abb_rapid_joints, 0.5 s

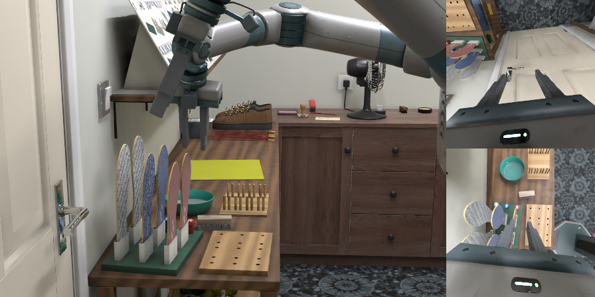R joints 101 16 -102 82 88 -100 154, 687 -130 1096, 8 -36 -93, -100 -2 -8, 34. L joints 136 46 -121 111 97 -72 -109, 635 282 1258, 43 4 -90, -18 98 -5, 81. Torso joints 781. Base. Camera 264 1419 1446, 22 -95 -22, -98 -22 -1
T_ROB_R: MoveAbsJ [101.3,16.1,-101.7,81.8,88.2,-99.8,153.6], vmax, fine, tool0;
T_ROB_R: g_MoveTo 33.6;
T_ROB_L: MoveAbsJ [136.1,46.2,-121.1,111.4,96.8,-72.2,-109.4], vmax, fine, tool0;
T_ROB_L: g_MoveTo 80.9;
Set_torso [781.0];
Set_base [0.0,0.0,0.0];

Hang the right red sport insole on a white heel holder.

T_ROB_R: MoveAbsJ [100.0,39.9,-101.3,104.1,87.3,-93.8,153.6], vmax, fine, tool0;
T_ROB_L: MoveAbsJ [136.1,46.3,-121.1,111.4,96.7,-72.1,-109.4], vmax, fine, tool0;
Set_base [0.0,-0.1,0.0];
